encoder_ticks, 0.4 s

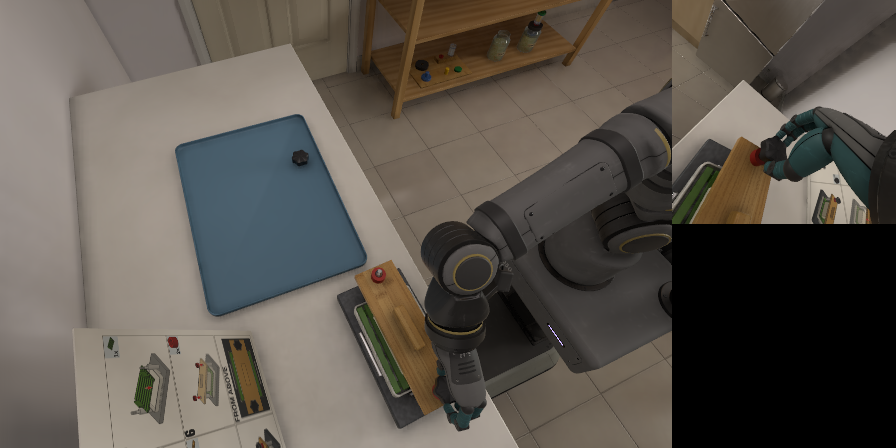R joints 25 14 29 100 36 60 -93, 470 109 142, 5 3 -100, 21 98 4, 33, tips 12 16 105, 20 62 105, 5 61 105. Torso joints 504. Base. Camera 631 92 674, -20 -45 -87, -92 38 1
2336,2209,2373,3182,2453,2734,989,33,12,16,105,20,62,105,5,61,105,504,0,0,2048

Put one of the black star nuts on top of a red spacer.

2304,1998,2403,3405,2313,2363,1660,17,15,29,103,19,55,104,5,58,104,504,0,0,2048
